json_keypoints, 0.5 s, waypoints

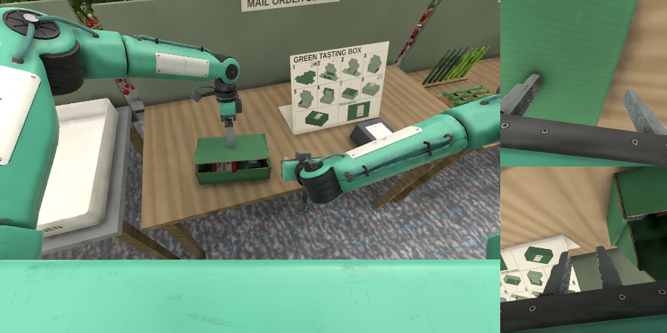R 505 -136 129, 76 8 -64, -11 99 0, 33. L 629 67 126, -24 -3 -97, 96 11 -25, 110. Base. Head 0 55. Camera 127 -2 639, 57 0 -82, 0 -100 0
{"right": {"points": [413.6, -145.2, 206.4, 507.8, -162.2, 129.3, 502.2, -109.4, 129.1]}, "left": {"points": [658.2, 71.0, 242.0, 691.6, 73.9, 109.8, 566.3, 60.2, 141.7]}, "base": [0.0, 0.0, 0.000], "head": [-0.001, 0.960]}

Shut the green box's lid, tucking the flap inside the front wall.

{"right": {"points": [447.6, -128.1, 257.9, 485.1, -162.0, 142.8, 476.7, -87.5, 142.6]}, "left": {"points": [634.8, 69.4, 205.4, 678.5, 73.4, 76.2, 551.1, 59.2, 98.2]}, "base": [0.0, 0.1, 0.000]}
